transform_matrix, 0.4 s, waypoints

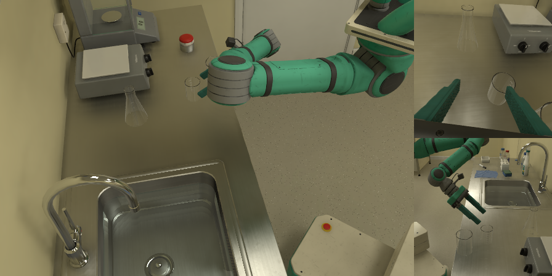R 585 100 1016, 66 40 -64, 52 -86 0, 88. Camera -90 969 1966, 41 -53 -75, -82 -57 -4
matrix: 0.548 0.516 0.658 0.585 0.329 -0.856 0.398 0.100 0.769 -0.001 -0.639 1.016; gripper: 0.088

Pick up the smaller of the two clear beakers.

matrix: 0.617 0.273 0.739 0.599 0.178 -0.962 0.207 0.087 0.767 0.004 -0.642 1.015
